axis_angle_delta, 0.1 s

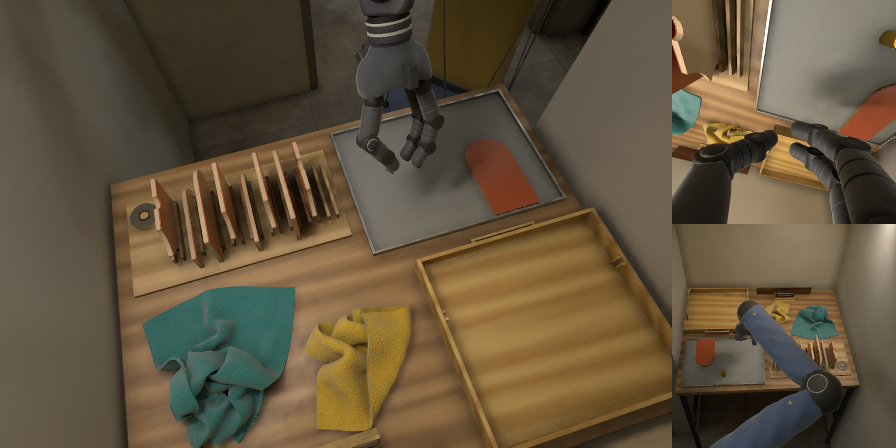R 807 137 153, 30 36 -88, -86 50 -9, 15, tips 0 -20 176, 15 18 178, -15 18 178. Base. Camera 1184 265 711, -36 -25 -90, -52 85 -3

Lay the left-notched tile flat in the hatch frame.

position: 3.1 -4.2 0.0; rotation: -0.43 0.22 -0.88 5.1; gripper: 1.5; thumb: 0.0 0.0 0.0; index: 0.0 0.1 0.1; middle: 0.0 0.1 0.0
base: 0.0 0.0 0.0
